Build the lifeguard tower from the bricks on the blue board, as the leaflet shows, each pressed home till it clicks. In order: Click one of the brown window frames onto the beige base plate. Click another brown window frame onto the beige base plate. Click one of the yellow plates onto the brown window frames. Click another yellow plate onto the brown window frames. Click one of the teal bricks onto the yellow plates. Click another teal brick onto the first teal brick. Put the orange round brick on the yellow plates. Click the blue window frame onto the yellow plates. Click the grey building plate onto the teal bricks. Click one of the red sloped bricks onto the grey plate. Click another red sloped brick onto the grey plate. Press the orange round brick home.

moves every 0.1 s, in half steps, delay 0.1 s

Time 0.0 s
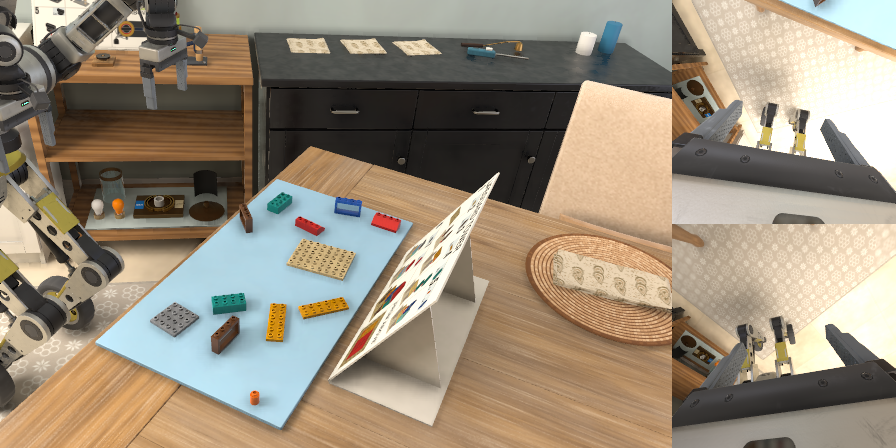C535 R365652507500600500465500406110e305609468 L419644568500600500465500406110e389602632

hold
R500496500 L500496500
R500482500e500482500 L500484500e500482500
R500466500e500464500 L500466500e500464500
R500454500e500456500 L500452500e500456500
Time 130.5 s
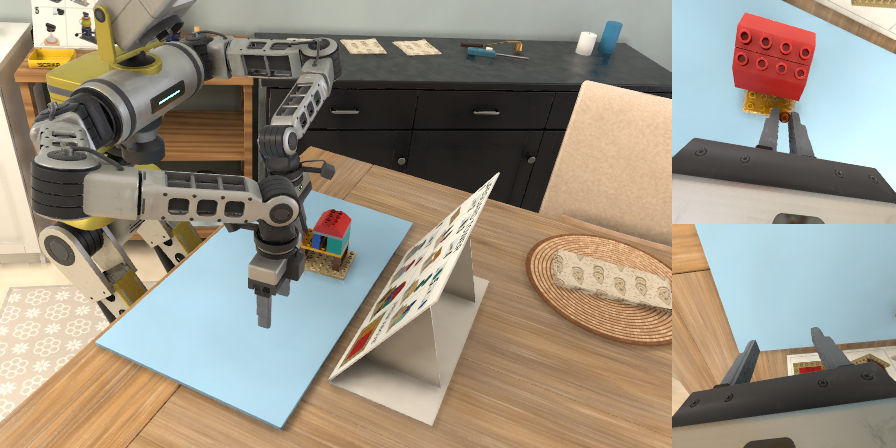C535 R490677438500600500531500595073e420612424 L500688505526596492469500405015e504619577

hold
L500502500
L500506500
L500508500
L500510500
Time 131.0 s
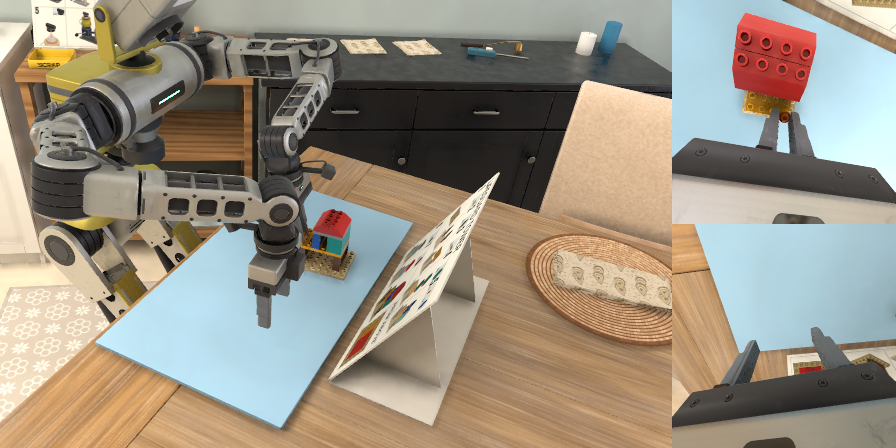C535 R490677438500600500531500595073e420612424 L500688505526596492469500405015e504619577

L500510500
L500510500
hold
hold
hold
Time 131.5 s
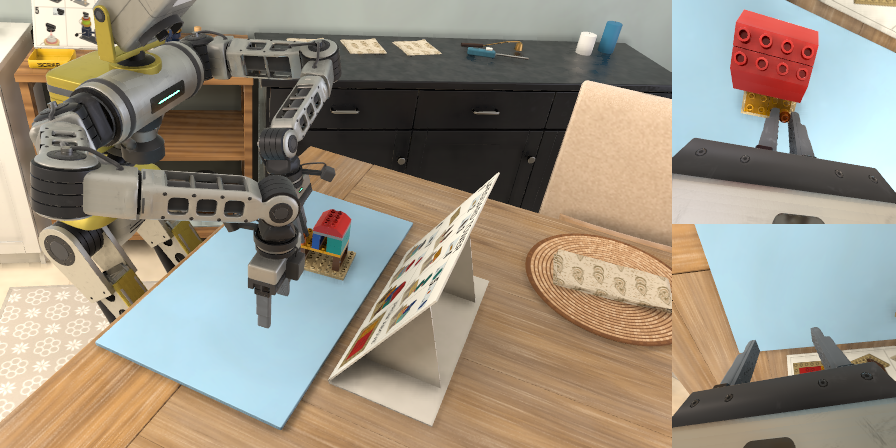C535 R490677438500600500531500595073e420612424 L500689505526596491470500405015e504620577

hold
hold
L500504500
L500502500500500500510
L500500500
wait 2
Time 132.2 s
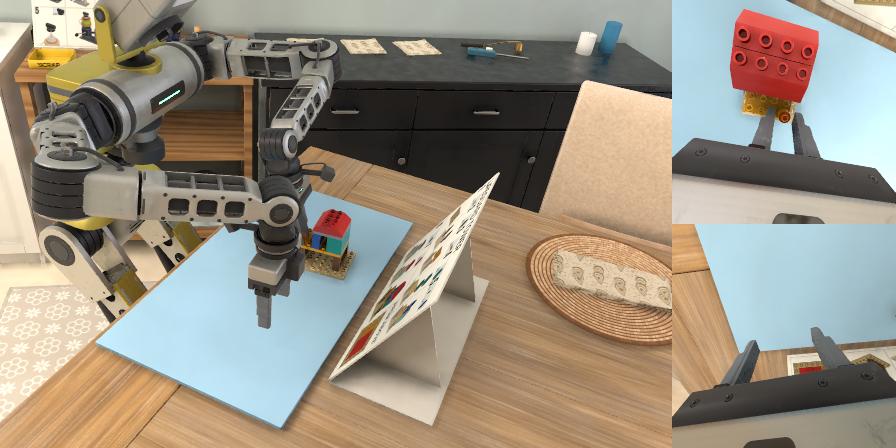C535 R490677438500600500531500595073e420612424 L500689505526596491470500405025e504620577

L500498500
L496488502
L493476503
L490464503
L490460507501500502535
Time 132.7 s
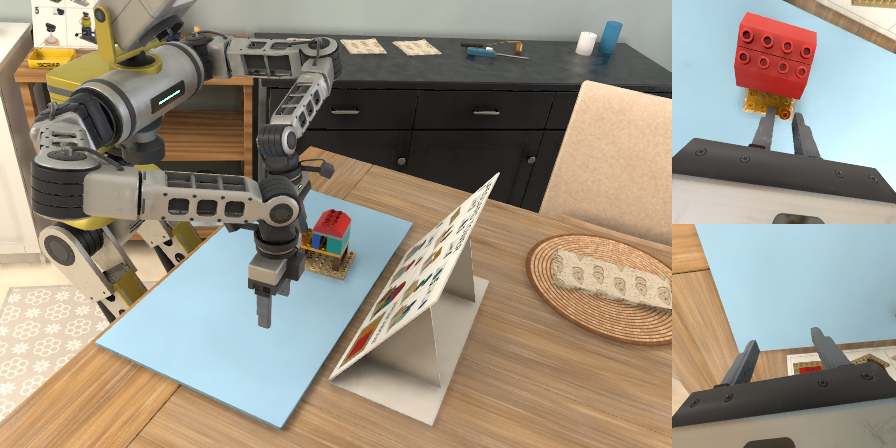C535 R490677438500600500531500595073e420612424 L499686505526596491470500405025e504617578

L497466521502498504500
L506478539503494505500
L512480561503490507500
L514474580503488510500
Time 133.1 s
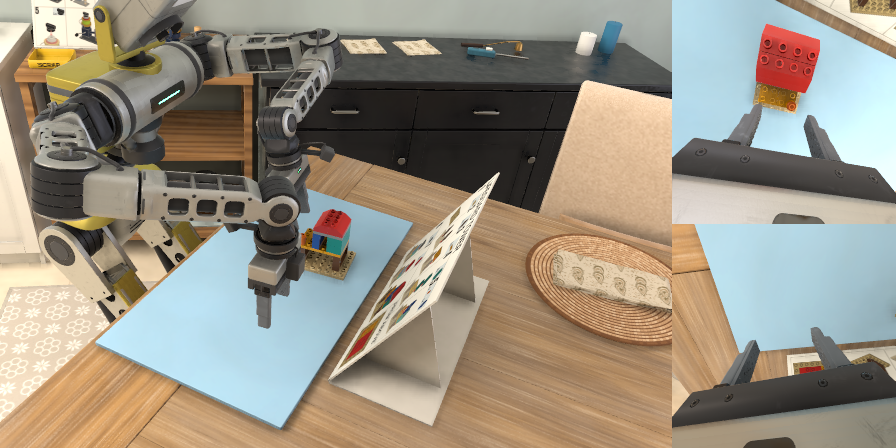C535 R490677438500600500531500595073e420612424 L498680510524597493471500404060e504614582

L519468593502486513500
L519468600503486514500e494486598
L520468601504486513500
L518468600504484513500
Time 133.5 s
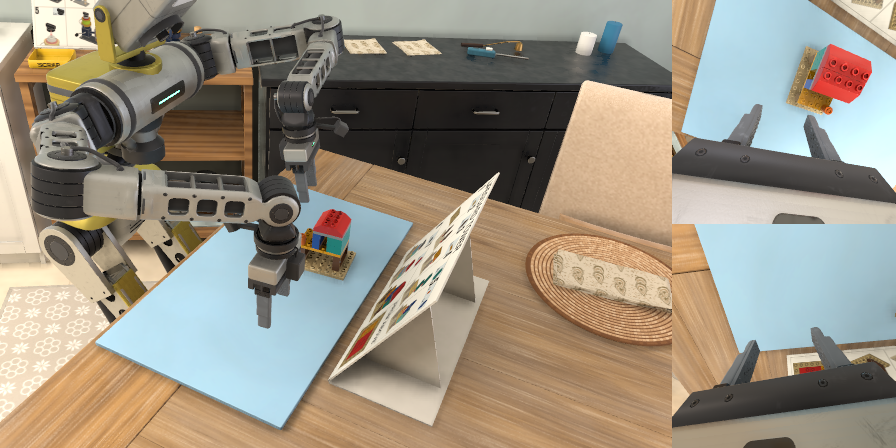C535 R490677438500600500531500595073e420612424 L502673529516599496481499402060e505612602

L519466602503484514500
L519466600503486514500
L519472589502488513500
L513480573503490510500
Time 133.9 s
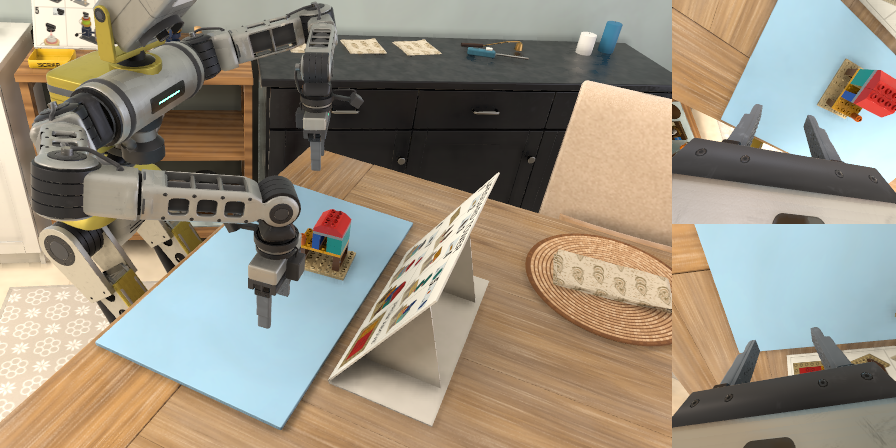C535 R490677438500600500531500595073e420612424 L506666551506600499492499400060e500612623

L510494553502492508500
L509506536503494505500
L504508518
L501504506
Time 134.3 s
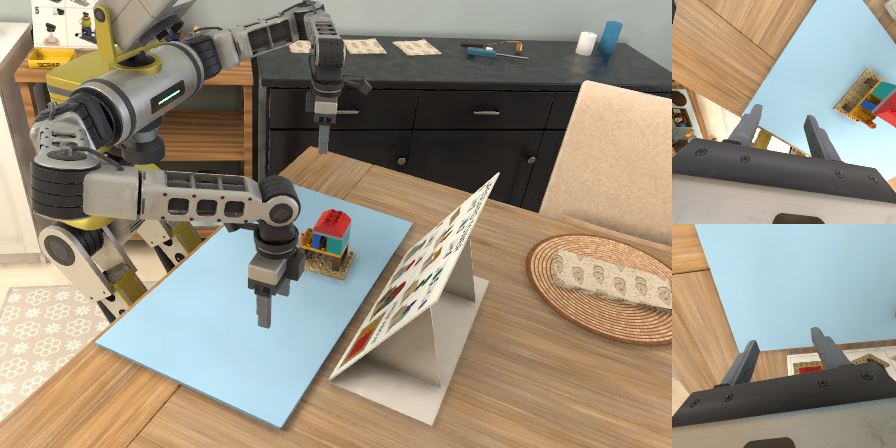C535 R490677438500600500531500595073e420612424 L509664563500600500498500400060e495614634

L500500500500500500500
hold
hold
hold
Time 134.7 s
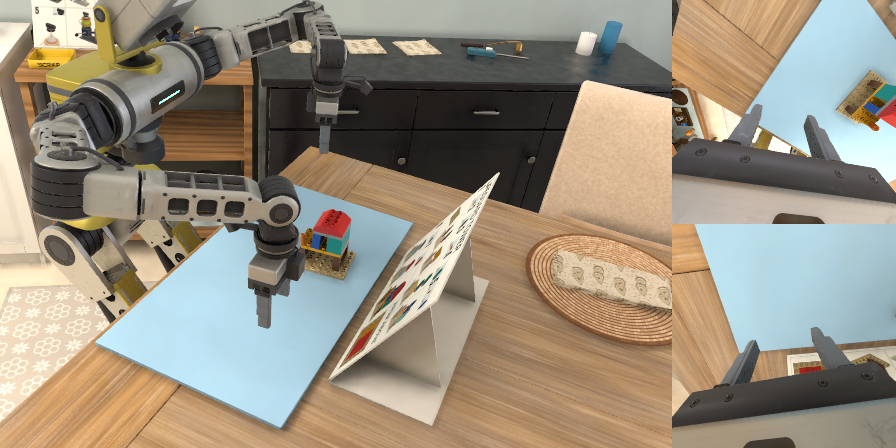C535 R490677438500600500531500595073e420612424 L509664564500600500499500400060e495615634

hold
hold
hold
hold
